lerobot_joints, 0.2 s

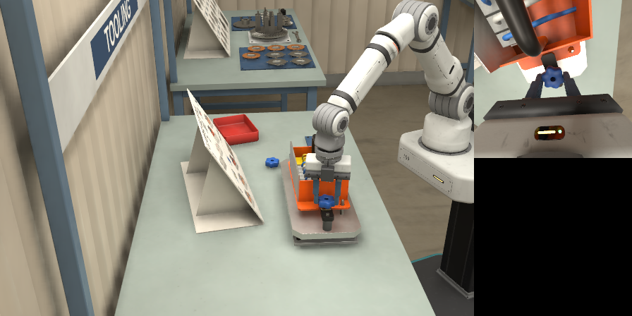R joints -20 37 87 0 56 -37, 624 206 122, 0 0 -100, -84 55 0, 41. Torso joints 506. Camera 1286 1265 905, -32 -82 -47, -92 38 -3
{"j1.pos": -20.0, "j2.pos": 37.3, "j3.pos": 86.8, "j4.pos": 0.1, "j5.pos": 55.9, "j6.pos": -37.0, "grip.pos": 37, "t1.pos": 505.9}

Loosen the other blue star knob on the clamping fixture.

{"j1.pos": -20.0, "j2.pos": 37.1, "j3.pos": 87.0, "j4.pos": 0.1, "j5.pos": 55.9, "j6.pos": -69.0, "grip.pos": 28, "t1.pos": 505.9}
